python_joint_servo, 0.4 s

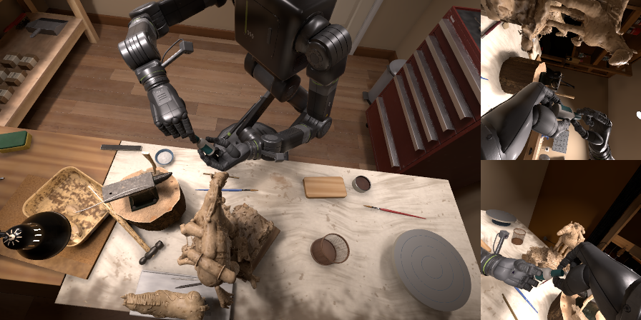R joints 82 5 -64 77 92 -55 -5, 475 191 282, -11 40 -91, 30 89 35, 6, tips 15 32 124, 15 61 126, 6 45 63, -10 43 56, -22 41 51. L joints -9 11 8 124 80 -21 80, 452 215 237, 49 -60 63, -86 -24 45, 13, tips 16 -28 124, 16 -66 125, 6 -45 63, -10 -43 56, -22 -42 51. Torso joints 287. Camera 613 511 785, -34 -33 -88, -77 63 6
right.servo_j([1.436, 0.095, -1.123, 1.349, 1.602, -0.954, -0.089])
right.gripper.move(0.006)
right.move_thumb(0.015, 0.032, 0.124)
right.move_index(0.015, 0.061, 0.126)
right.move_middle(0.006, 0.045, 0.063)
right.move_ring(-0.010, 0.043, 0.056)
right.move_little(-0.022, 0.041, 0.051)
left.servo_j([-0.154, 0.197, 0.136, 2.171, 1.388, -0.373, 1.396])
left.gripper.move(0.013)
left.move_thumb(0.016, -0.028, 0.124)
left.move_index(0.016, -0.066, 0.125)
left.move_middle(0.006, -0.045, 0.063)
left.move_ring(-0.010, -0.043, 0.056)
left.move_little(-0.022, -0.042, 0.051)
torso.move(0.287)

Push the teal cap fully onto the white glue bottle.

right.gripper.move(0.017)
right.move_thumb(0.016, 0.023, 0.124)
right.move_index(0.016, 0.071, 0.125)
right.move_middle(0.006, 0.043, 0.066)
right.move_ring(-0.010, 0.042, 0.058)
right.move_little(-0.022, 0.040, 0.052)
left.gripper.move(0.000)
left.move_thumb(0.018, -0.045, 0.119)
left.move_index(0.018, -0.050, 0.121)
left.move_ring(-0.010, -0.044, 0.055)
left.move_little(-0.021, -0.041, 0.052)
